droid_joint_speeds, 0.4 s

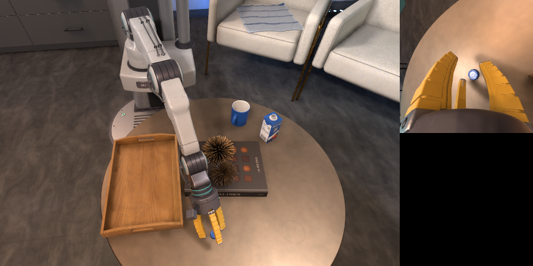R joints -16 87 49 3 -150, 736 198 470, 62 18 -76, -12 -94 -32, 53. Torso joints 245. Camera 998 127 1258, -66 7 -75, 12 99 -1

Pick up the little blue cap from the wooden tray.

[0.00, 0.07, -0.09, 0.02, 0.00, 0.49, 0.000]
